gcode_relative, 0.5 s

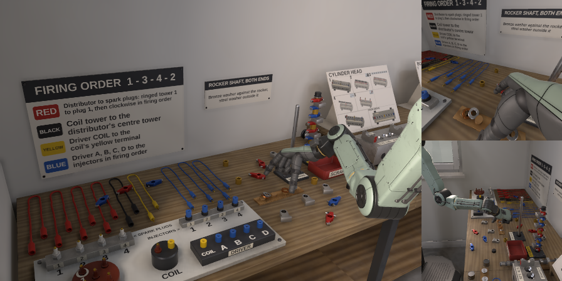R 664 -46 860, -10 50 -86, 98 20 1, 81, tips 19 -12 148, 20 123 149, 8 53 89, -13 48 80. Base. Camera -269 559 1501, 86 -31 -41, -33 -94 2

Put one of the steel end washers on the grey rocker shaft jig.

G91 G1 X-3.1 Y17.6 Z-8.6 A-2.7 B-0.2 C4.6 S55.4
M100 (thumb) -0.1 13.3 0.0
M100 (index) 0.1 -17.0 -5.3
